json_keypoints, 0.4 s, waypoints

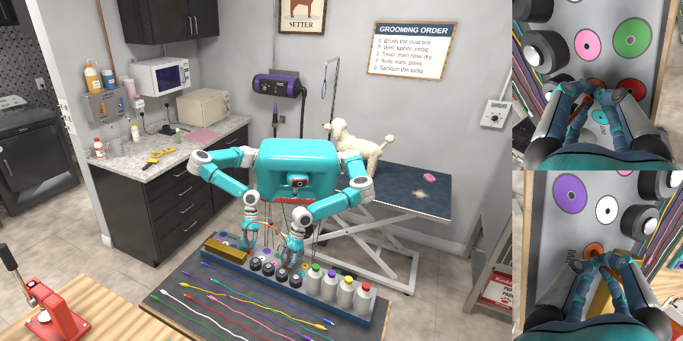R 480 -201 988, 44 -1 -90, 61 -74 30, 0, tips 0 -2 123, 9 0 122, 0 12 123, -7 0 123. L 550 -29 971, 30 -22 -93, -94 -24 -24, 4, tips 0 1 121, 11 0 121, 0 -17 122, -6 0 122. Base. Camera 1474 -58 1923, -87 -10 -48, -11 99 -1
{"right": {"points": [427.6, -199.9, 1096.5, 473.7, -194.0, 985.4, 485.9, -208.8, 991.5], "thumb": [0.0, -2.1, 122.6], "index": [8.5, 0.0, 122.5], "middle": [0.0, 11.5, 123.4], "ring": [-6.6, 0.0, 123.4]}, "left": {"points": [515.0, -2.9, 1082.7, 539.0, -32.1, 968.2, 561.8, -26.3, 974.1], "thumb": [0.0, 0.5, 121.0], "index": [11.4, 0.0, 120.8], "middle": [0.0, -17.1, 121.7], "ring": [-6.0, 0.0, 122.4]}, "base": [0.0, 0.0, 0.000]}

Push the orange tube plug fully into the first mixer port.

{"right": {"points": [427.9, -199.0, 1097.0, 474.1, -193.3, 985.9, 486.2, -208.0, 992.0], "thumb": [0.0, -15.0, 122.6], "index": [13.6, 0.0, 121.5], "middle": [0.0, 14.5, 121.3], "ring": [-13.6, 0.0, 121.4]}, "left": {"points": [514.4, -3.1, 1082.2, 539.6, -31.7, 967.9, 560.3, -26.4, 973.3], "thumb": [0.0, 1.7, 121.1], "index": [12.5, 0.0, 120.9], "middle": [0.0, -18.2, 121.9], "ring": [-7.2, 0.0, 122.5]}, "base": [0.2, 0.0, 0.000]}
